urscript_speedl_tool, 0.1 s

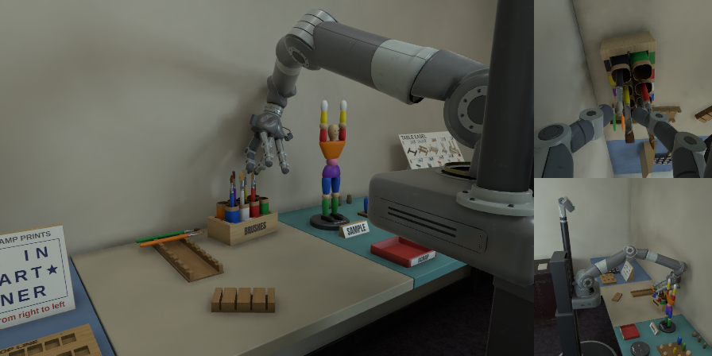R -39 202 1171, -31 91 -27, 53 -7 -84, 24, tips 0 -25 176, 30 125 157, 0 22 178, -30 124 157. Base. Camera 403, 0 20 98, 100 0 0

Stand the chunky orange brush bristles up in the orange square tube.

speedl(in_tool([-0.029, -0.002, -0.076, 0.00, 0.00, 0.00]), a=5)
rq_move(214)
set_thumb([0.000, 0.000, 0.000])
set_index([0.000, 0.000, 0.000])
set_middle([0.000, 0.000, 0.000])
set_ring([0.000, 0.000, 0.000])
set_base([0.000, 0.000, 0.00])
